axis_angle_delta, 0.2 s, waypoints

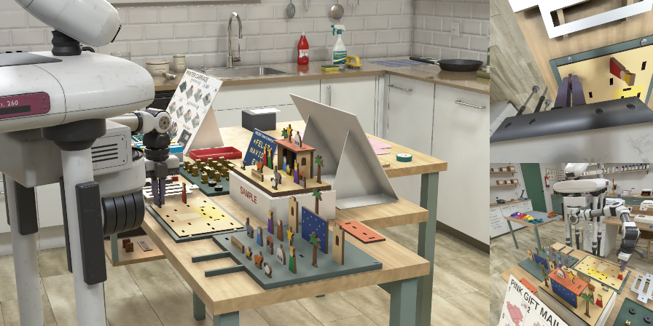R 598 454 882, 0 0 -100, 97 -25 0, 5. Base. Camera -355 -1253 1483, 57 78 -25, 81 -59 -1

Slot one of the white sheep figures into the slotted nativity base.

position: 0.0 0.0 -0.1; rotation: -0.52 0.85 -0.01 0.5; gripper: 1.9
base: 0.0 0.0 0.0
